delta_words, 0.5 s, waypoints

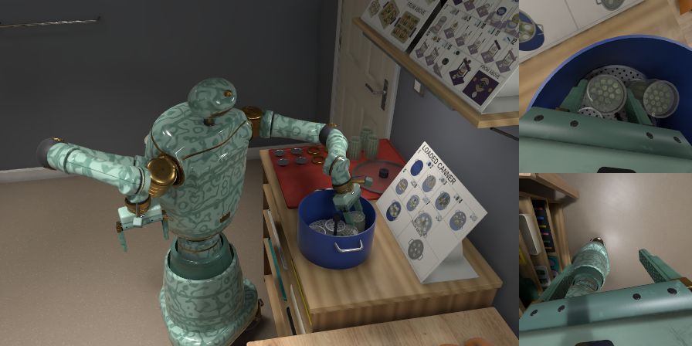R -343 905 1043, 0 100 0, -91 0 -41, 110. L 313 1009 1253, 36 90 -23, -54 1 -84, 61. Base. Camera 1100, -1 54 84, 100 1 0

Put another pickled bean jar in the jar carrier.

R right 0 L left 1 down 3 tipaway 0 open 15 B500500500
